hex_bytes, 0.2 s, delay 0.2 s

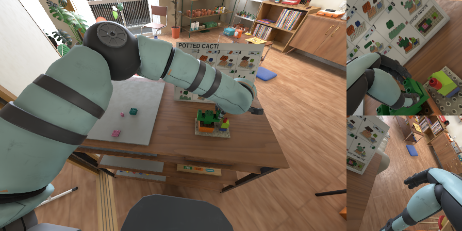R 409 123 254, -4 100 -7, 53 8 85, 81, tips 13 -10 103, 18 89 104, 3 90 105. L 185 386 327, 3 100 0, -11 0 -99, 27, tips 13 -18 104, 20 -57 106, 5 -58 105. Base. Head 7 43. Camera 500, -1 78 63, 100 2 0

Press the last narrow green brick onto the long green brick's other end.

8008008008008008000008008008008008008008008008008067E87FD800800800D92800800800800800800800800800800800800800800
